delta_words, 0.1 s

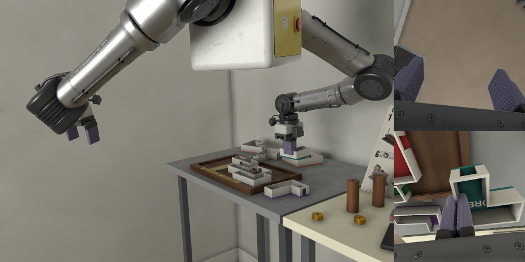R 311 357 1299, 0 100 0, 82 0 57, 1. L -374 229 1146, 7 99 14, 80 3 -60, 94. Base. Camera 462, -1 20 98, 100 6 0

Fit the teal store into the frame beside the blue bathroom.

R left 9 up 2 away 11 ccw 16 close 1 L away 1 B500500500
